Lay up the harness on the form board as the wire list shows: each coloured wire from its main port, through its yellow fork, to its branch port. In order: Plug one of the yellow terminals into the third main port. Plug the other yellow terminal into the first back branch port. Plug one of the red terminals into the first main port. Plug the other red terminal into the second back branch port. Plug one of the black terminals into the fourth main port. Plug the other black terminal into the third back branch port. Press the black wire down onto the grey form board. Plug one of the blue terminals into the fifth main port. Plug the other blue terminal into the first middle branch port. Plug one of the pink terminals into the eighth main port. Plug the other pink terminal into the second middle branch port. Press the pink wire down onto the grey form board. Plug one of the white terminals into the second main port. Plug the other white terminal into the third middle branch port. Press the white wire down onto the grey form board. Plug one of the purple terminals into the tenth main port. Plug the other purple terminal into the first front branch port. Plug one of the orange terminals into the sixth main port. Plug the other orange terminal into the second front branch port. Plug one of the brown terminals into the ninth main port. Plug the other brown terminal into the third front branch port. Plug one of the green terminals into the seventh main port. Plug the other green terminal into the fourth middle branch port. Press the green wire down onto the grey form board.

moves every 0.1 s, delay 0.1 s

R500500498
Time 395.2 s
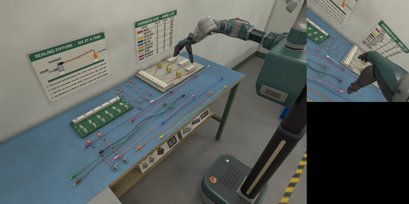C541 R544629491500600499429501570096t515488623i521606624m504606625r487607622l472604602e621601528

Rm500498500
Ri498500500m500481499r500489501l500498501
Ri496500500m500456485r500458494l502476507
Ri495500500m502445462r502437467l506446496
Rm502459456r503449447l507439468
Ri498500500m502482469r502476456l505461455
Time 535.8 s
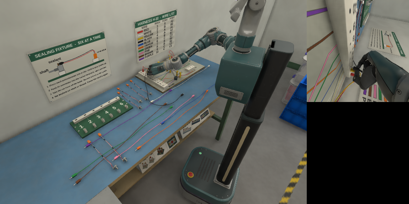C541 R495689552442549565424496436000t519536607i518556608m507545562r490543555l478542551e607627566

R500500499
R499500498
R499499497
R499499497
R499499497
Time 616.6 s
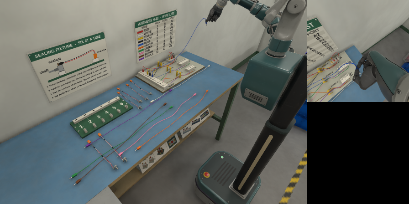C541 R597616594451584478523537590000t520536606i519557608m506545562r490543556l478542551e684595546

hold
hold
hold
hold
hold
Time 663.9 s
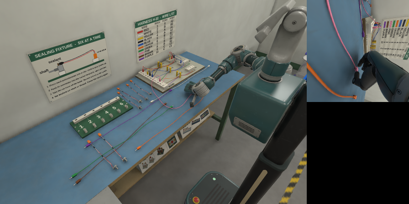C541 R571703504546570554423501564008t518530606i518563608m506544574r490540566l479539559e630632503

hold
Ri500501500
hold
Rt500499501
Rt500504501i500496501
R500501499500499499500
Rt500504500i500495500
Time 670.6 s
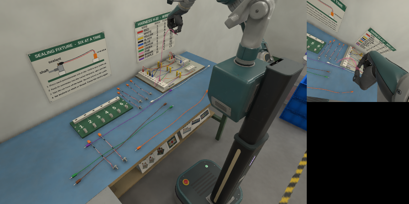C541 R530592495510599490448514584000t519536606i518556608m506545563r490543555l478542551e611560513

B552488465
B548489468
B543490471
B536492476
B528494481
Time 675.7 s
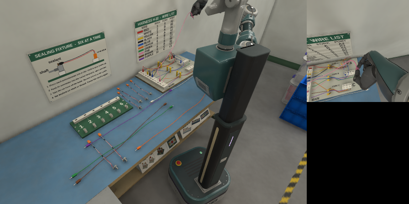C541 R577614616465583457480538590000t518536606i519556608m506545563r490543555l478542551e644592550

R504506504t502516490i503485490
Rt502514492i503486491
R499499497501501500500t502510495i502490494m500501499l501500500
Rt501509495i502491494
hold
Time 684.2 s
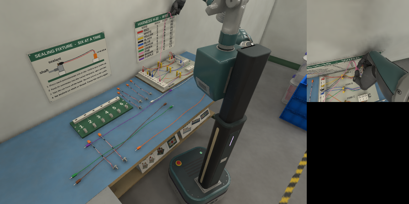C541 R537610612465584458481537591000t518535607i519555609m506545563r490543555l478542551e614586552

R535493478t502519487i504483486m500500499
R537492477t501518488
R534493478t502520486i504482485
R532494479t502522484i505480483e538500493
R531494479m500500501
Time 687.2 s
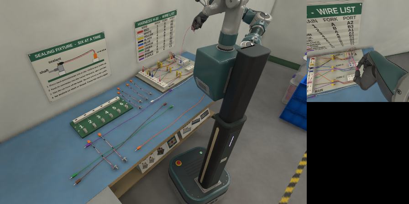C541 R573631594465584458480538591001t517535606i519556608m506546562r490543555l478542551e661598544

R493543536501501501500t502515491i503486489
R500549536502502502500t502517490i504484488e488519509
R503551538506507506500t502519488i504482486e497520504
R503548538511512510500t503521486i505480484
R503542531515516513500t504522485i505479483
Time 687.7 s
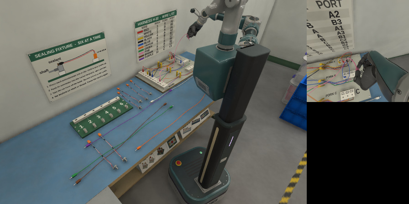C541 R572654614456583467486530594000t517535606i519556608m506545563r490543555l478542551e656607548

R502536520516517514500
R498528498515515513500
R495522477512513512500
R492519464510511511500
R490523457509509509500t503518489i504483487m500501499
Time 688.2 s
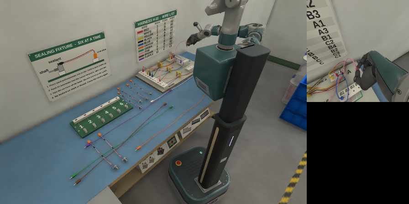C541 R570669614436577499507506600000t517536606i519556608m506545563r490543555l478542551e666616543

R488527456508508508500t502513492i503486490m500501498r500501499l500500499
R488529464506506506500t501511494i502489492
R489530477503504504500
R490529486t501509495i501490493m500500501l500500501
R492527490i497491494r500499501
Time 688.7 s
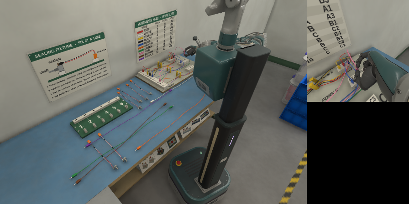C541 R564683599430571512515499599000t516536606i524555608m506546561r490544555l477542550e668628540

R495517494t502510495l501500501
hold
hold
hold
hold
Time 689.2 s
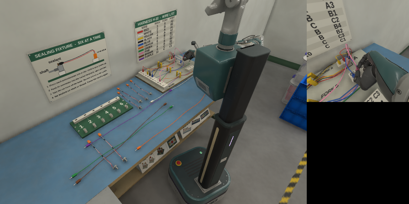C541 R563688598430571512515498599000t517535606i519556608m506546562r490543556l478542551e666631540

hold
R500500500
hold
hold
R500499499
hold
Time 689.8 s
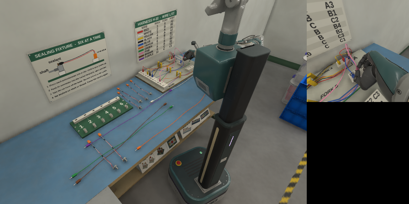C541 R564688598430571512515498599000t517536606i519556608m506546562r490543556l478542551e666631540

hold
R500503501501500499500
R500507503501501499500
R500509503
R500507500
R499503499501500500500
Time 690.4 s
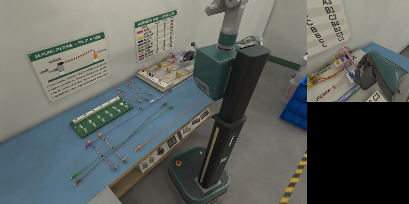C541 R564691600431571513516497599000t517536606i519556608m506546562r490543556l478542551e666632541

R499502498
Rt502511494i503488492
Rt501509496i502490494
hold
hold
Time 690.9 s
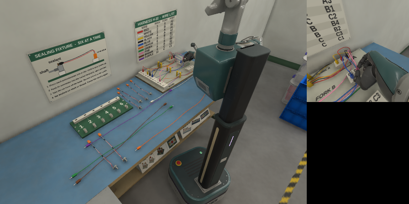C541 R564691600431571514516497599000t517536606i519556608m506546562r490543556l478542551e665633541

R500501499
R500504499
R501507499t502512494i503488492
R501508498t502514492i503485490
R500508499t503517490i504483488
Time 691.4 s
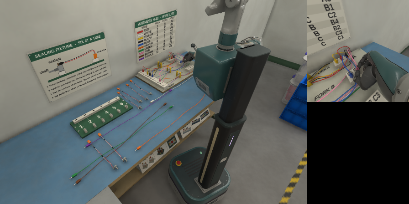C541 R564693600431571514516497599000t517536606i519556608m506546562r490543556l478542551e665634540

R500510498t502519488i504482486
R500509498t502521487i504480485
R500507498
hold
Rt502521486
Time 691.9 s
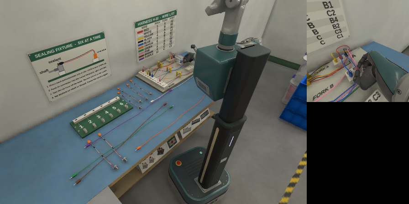C541 R564694600431571514516496599000t518536606i519556608m506546562r490543556l478542551e665635540

hold
R500504498t501515492i502486491
R500502498t500504498i500496498
R500500499t500499500i500501500
R500499499t500498500
R501497498t500497501i500502500
R505490497t500497501i500503500
R509483497t500496500i500504500
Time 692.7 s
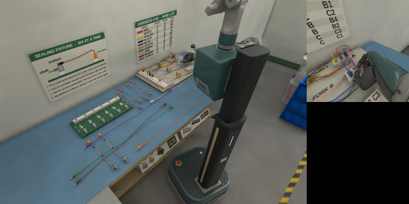C541 R565693600431571514516497599005t518533606i519559608m506546562r490543556l478542551e666634540

R512478497t500499500
R511481497i499503500m500499505r500498504l500498504
R506488498m500499506r500499504l500499503
Ri499501500m500498508r500498507l501498506
Rt499500500m500499507r500500504l501500503
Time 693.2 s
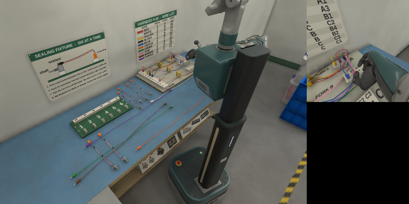C541 R569686599431571514516497599007t518531606i518563608m506544568r490541560l478540554e671630538

Rr500500503l500500503
Rt500499500r500500502l500500502
R501489498t500499500m500500502r500500502
R502475496t500499500i499501500
R499460493501498497500r500500502l501500501e507478499
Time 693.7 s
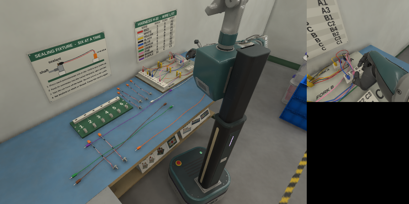C541 R569682599431571514516497599008t518531606i518563608m506543574r490541565l478540558e672628537

R494452488502494493500i500501500r500499501
R486460484504489487500r500499501
R479478481505485482500l500499501
R474493481506482480500
R473499481506482480500
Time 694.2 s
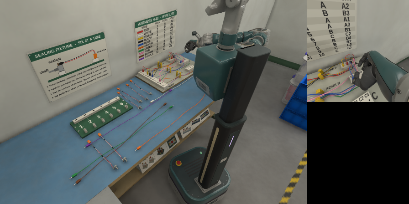C541 R562667591447585506495490599009t517530606i518564608m506543574r490540566l479539560e668619541

R474501481505482480500
R473501480506482479500
R473500481506482479500
R473501480506482480500
R473501480505482480500
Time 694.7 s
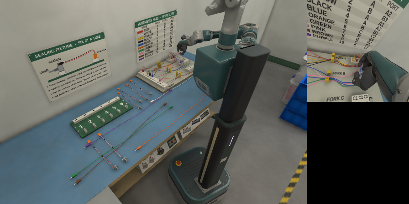C541 R550669582479598502460490591009t517530606i518564608m506543574r490540566l479539560e652614550

R473502480506482480500e460481513
R473506480506482480500e457483512
R475514481506483481500e455489509
R482524485503488486500e465501506
R492531492502494493500
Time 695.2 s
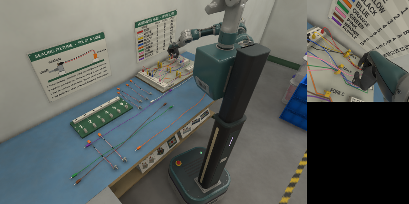C541 R539675574510599508434501575009t517530606i518564608m506543574r490540566l479539560e631608556

R499523498
R501512498
hold
hold
R499499499
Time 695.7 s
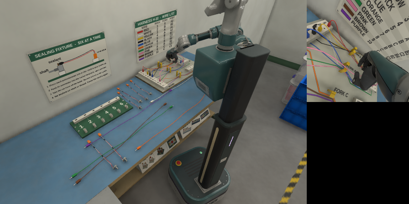C541 R539681574511599509433501574009t517530606i518564608m506543574r490540566l479539560e630611556

hold
hold
R500505499
R500512498
R500519498
R500520498
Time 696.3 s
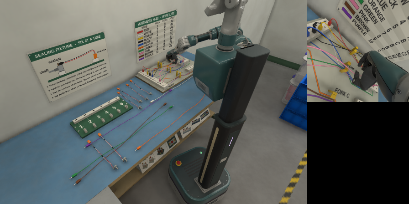C541 R539685574511599509433501574009t517530606i518564608m506543574r490540566l479539560e630614556

R500521498
R500520498t500501500i500499500
R500514498t500505500i500495500
R500506498500499500500
Ri500495500
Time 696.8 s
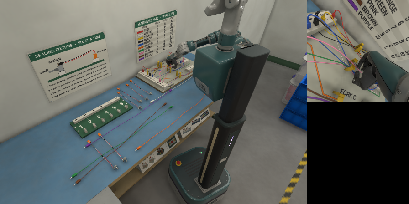C541 R539693573511599509432501574004t517534606i518561608m506543574r490540566l479539560e629619556

Ri501495500
Rt500501500i501495500
R499499499t500501500i501495500
Rt500502500i500495500
Rt500503500i500495499
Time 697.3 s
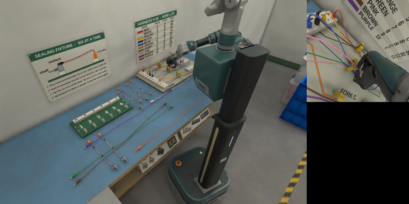C541 R539693573511599509432501573000t517536607i519554608m506543574r490540566l479539560e629619556

Rt500503500i501495499
Rt500504499i501495498
Rt500505499
hold
R500498499t500502498i500497498
R499493499t501504497i501495497m500500498r500500498l500501498
R498490500t501507496i502493495m500500497r500500497l501500497e497493500
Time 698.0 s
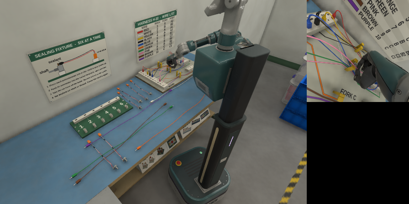C541 R539693573511599509432501573000t517538607i519551608m506543574r490540566l479539560e629618556

R496493503m500500497l501501497e496493501
R494499505m500500497r500500497l501501497
R496506503m500500497r500500497
R498506501t500505497i498495497m500500497l500500498
R500511498t500503498i498497498m500500497r500500497l500500498
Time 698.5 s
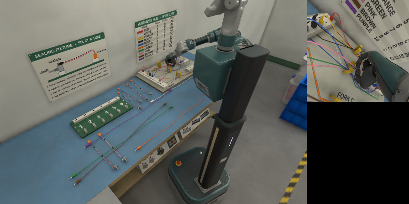C541 R537691575511599509432501573000t518540606i522549607m506543569r490540561l479540555e627617557

R500512498t500502499i499497499m500500497l500500498
R501512498m500501498r500501498l500501498
R501511498r500502499l500501500
R502510497
R501510497
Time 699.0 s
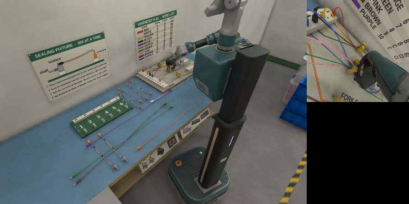C541 R538697575511599509432501573000t518539606i519549607m506544566r490541558l478541553e627621556

R501506498t500500499i500502499m500500502r500500502l500500501
R500502499500501499500t500496500i499508500m500499505l500500503
Rt500494500i498511500m500501505r500498507l501498505
R499496499t500494501i498510501m500501504l500498504
R499486499i499506501m500500502l500499503
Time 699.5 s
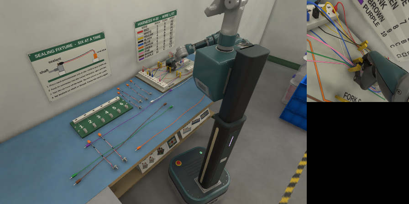C541 R538700574512599509433502574002t517535606i518558607m506544571r490540563l479540557e627622556

R499476499i500502500m500500502e503485500
R499470499e504481501
R500469499m500500502
R500471498
R499472499m500499501
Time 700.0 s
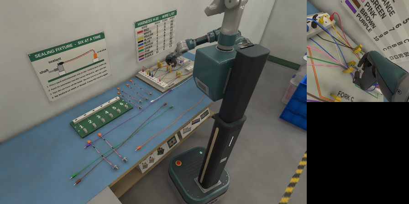C541 R538687574512599509433502574006t517532607i518562608m506544573r490540566l478540559e629614556

R499485498
hold
hold
R501487498i500501500
R501473494t500498499i499502500
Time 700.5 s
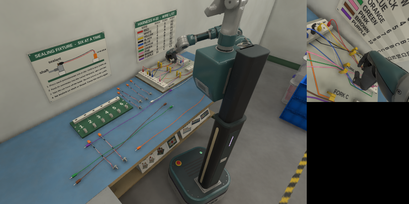C541 R538682574512599508433502574006t517532607i518562608m506544574r490540566l478540559e629612556

R498462484499501502500
R493463471498503504500
R485475459496505506500e488489500
R477491450495506507500e478497502
R473502445494506507500e469503502
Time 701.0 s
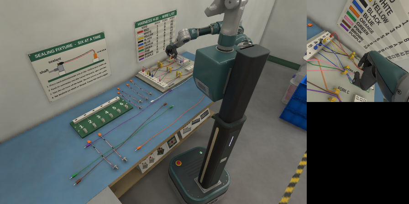C541 R534667562506600505436500577009t517530606i518564608m506544574r490540566l478540559e626606556

R473503444494507508500
R474502445494507508500
R474502445493507508500
R474502445493506508500e458511495
R474502444494506509500e457511493
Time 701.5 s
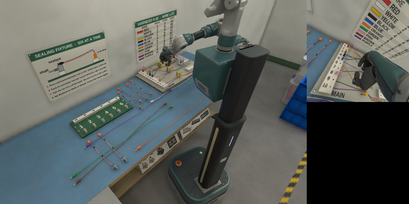C541 R519668535492600495446500584009t517530606i518564608m506544574r490540566l478540559e607611556

R474502444494507509500e454513490
R474503446494507508500e454515487
R477502452495506507500e458514485
R481502461496504506500e466512486
R489500476497503504500
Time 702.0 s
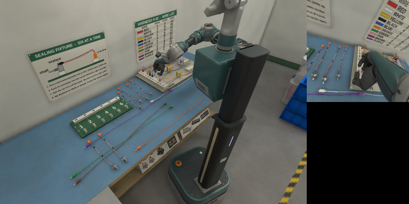C541 R506669509477597488456501590009t517530606i518564608m506544574r490540566l478540559e585617550

hold
hold
hold
hold
hold
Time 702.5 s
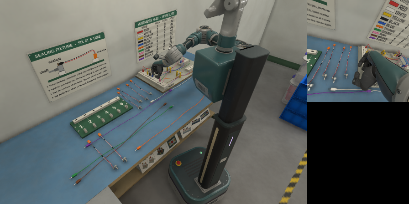C541 R504669505474596487457501591009t517530606i518564608m506544574r490540566l478540559e583618549

hold
hold
R500501499
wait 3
B500498504
B500491517
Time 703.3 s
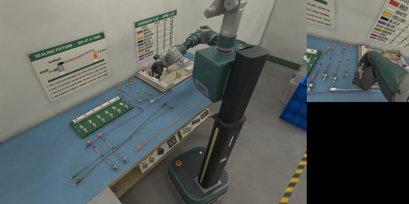C541 R504670505474596487457501590009t517530606i518564608m506544574r490540566l478540559e583618549

B502481535
R501499499 B503471553
B504465564
B504462569
B505464566
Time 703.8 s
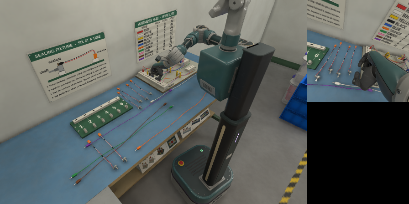C541 R505669498477596483444501583009t517530606i518564608m506544574r490540566l478540559e575618554

B504469557
B503477543
B501487525
hold
hold
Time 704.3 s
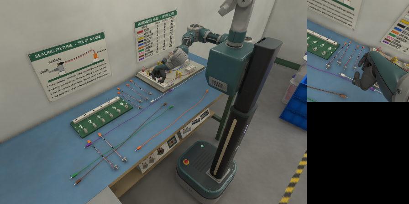C541 R507669492480596479432501573009t517530606i518564608m506544574r490540566l478540559e568618557

hold
hold
hold
hold
hold
